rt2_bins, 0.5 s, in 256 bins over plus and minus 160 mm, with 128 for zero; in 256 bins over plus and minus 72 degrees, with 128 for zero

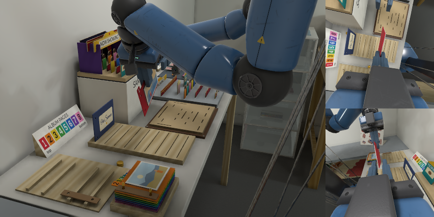R 504 -46 223, -28 95 -15, 96 29 2, 18. L 452 86 220, 16 -46 -88, -96 -28 -3, 4. Base. Camera -43 731 509, 51 -75 -42, -82 -57 0

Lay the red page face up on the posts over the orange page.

0 119 160 122 128 128 127 207 134 135 146 116 125 128 255 128 128 128
